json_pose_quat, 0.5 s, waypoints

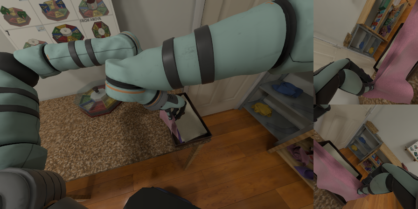R 396 68 982, 0 0 -100, 54 -84 0, 0, tips 13 32 106, 18 42 105, 5 43 107. L 561 175 979, 22 14 -97, -54 84 0, 0, tips 12 -32 104, 18 -40 105, 4 -41 106. Base. Head 20 36. Camera 201 29 1268, 60 28 -75, 33 -94 -8
{"right": {"position": [0.396, 0.068, 0.982], "rotation": [0.002, -0.959, -0.282, 0.002], "gripper": 0.000, "thumb": [0.013, 0.032, 0.106], "index": [0.018, 0.042, 0.105], "middle": [0.005, 0.043, 0.107]}, "left": {"position": [0.561, 0.175, 0.979], "rotation": [0.124, -0.279, 0.952, 0.035], "gripper": 0.000, "thumb": [0.012, -0.032, 0.104], "index": [0.018, -0.040, 0.105], "middle": [0.004, -0.041, 0.106]}, "base": [0.000, 0.000, 0.000], "head": [0.351, 0.621]}

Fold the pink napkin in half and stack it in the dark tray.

{"right": {"position": [0.395, 0.070, 0.982], "rotation": [0.001, -0.959, -0.282, 0.002], "thumb": [0.015, 0.060, 0.095], "index": [0.016, 0.025, 0.098], "middle": [0.004, 0.032, 0.102]}, "left": {"position": [0.560, 0.177, 0.979], "rotation": [0.125, -0.278, 0.952, 0.035], "thumb": [0.015, -0.052, 0.096], "index": [0.016, -0.026, 0.098], "middle": [0.004, -0.032, 0.101]}, "base": [0.006, -0.011, 0.000], "head": [0.352, 0.621]}
